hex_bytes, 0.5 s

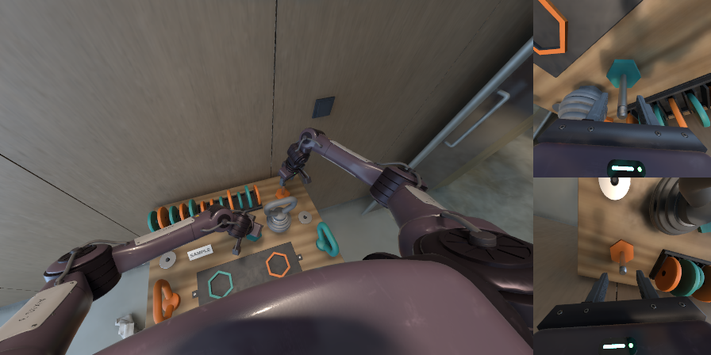R 94 676 493, -11 98 14, -79 0 -61, 50. L -60 739 292, 14 93 34, -92 0 38, 50. Base. Camera 822, 0 80 60, 100 0 0

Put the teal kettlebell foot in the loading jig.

8008008008008008008B88008008BE800800800E78800800800
